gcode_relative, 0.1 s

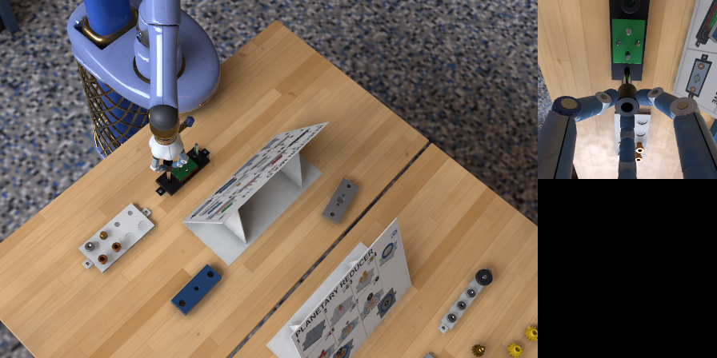R 340 -228 145, 0 0 -100, 88 -47 0, 22, tips 0 -19 146, 16 10 146, -16 10 146. Base. Camera 967 -740 1734, -22 38 -90, 73 67 11

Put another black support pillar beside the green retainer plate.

G91 G1 X-0.3 Y0.4 Z-1.3 A0.3 B0.0 C0.0 S6.9
